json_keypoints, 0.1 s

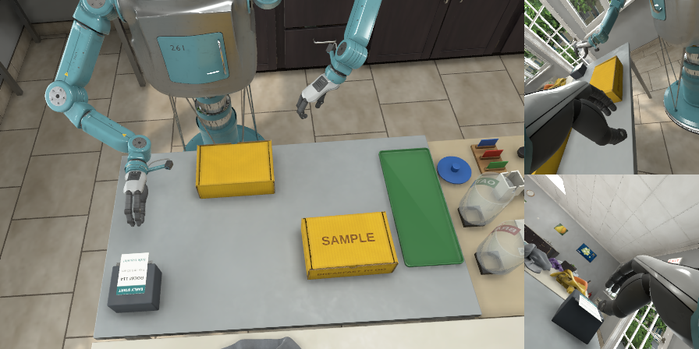R 640 -154 919, 82 0 -58, 58 0 82, 28, tips 15 25 124, 21 68 126, 4 68 125. L 288 354 925, -7 -5 -100, -50 87 0, 40, tips 15 -19 125, 21 -74 125, 4 -74 125. Base. Camera 1172 215 1950, -54 -2 -84, 4 100 -5
{"right": {"points": [541.9, -154.4, 988.0, 626.3, -154.3, 899.4, 653.7, -154.5, 938.4], "thumb": [14.9, 25.4, 124.3], "index": [21.0, 67.8, 125.6], "middle": [4.0, 68.4, 125.5]}, "left": {"points": [297.1, 359.8, 1044.2, 273.3, 380.0, 924.5, 303.1, 328.2, 924.8], "thumb": [15.2, -19.4, 124.6], "index": [21.0, -74.1, 125.3], "middle": [4.3, -74.3, 124.8]}, "base": [0.0, 0.0, 0.000]}

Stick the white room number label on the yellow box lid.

{"right": {"points": [540.6, -153.9, 988.7, 625.0, -153.9, 900.1, 652.7, -154.0, 939.5], "thumb": [14.8, 25.0, 124.6], "index": [21.0, 68.0, 125.6], "middle": [4.1, 67.9, 125.0]}, "left": {"points": [296.0, 360.3, 1044.4, 272.2, 380.6, 924.7, 302.2, 328.5, 925.0], "thumb": [15.3, -19.1, 124.6], "index": [21.0, -74.3, 125.8], "middle": [4.3, -74.2, 124.9]}, "base": [25.8, -22.2, 0.000]}
